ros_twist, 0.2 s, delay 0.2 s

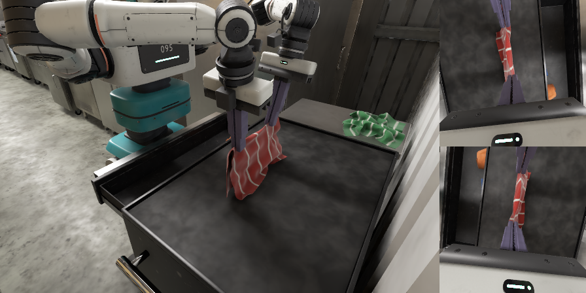R 522 -137 1093, -6 21 -98, 100 0 -7, 2. L 523 18 1094, -7 -21 -97, -100 0 8, 2. Base. Camera 780 -538 1382, -52 67 -53, 79 61 0

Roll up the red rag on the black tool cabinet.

right_twist: {linear: {x: 0.010, y: -0.003, z: 0.000}, angular: {x: 0.00, y: 0.00, z: 0.00}}
right_gripper: {position: 0.000}
left_twist: {linear: {x: 0.005, y: -0.003, z: 0.000}, angular: {x: 0.00, y: 0.00, z: 0.00}}
left_gripper: {position: 0.005}
cmd_vel: {linear: {x: 0.000, y: 0.000}, angular: {z: 0.00}}
